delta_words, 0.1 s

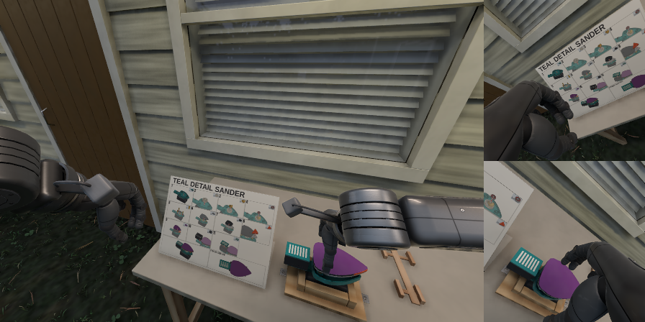R 194 378 288, 0 100 0, 35 0 94, 80, tips 15 -1 124, 24 94 126, 6 94 125, -10 40 66, -22 40 59. L -224 291 267, 0 100 0, -17 0 -99, 19, tips 15 -30 124, 24 -63 125, 7 -64 125, -10 -41 66, -21 -39 60. Base. Camera 615, 0 46 89, 100 0 0

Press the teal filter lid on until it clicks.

done
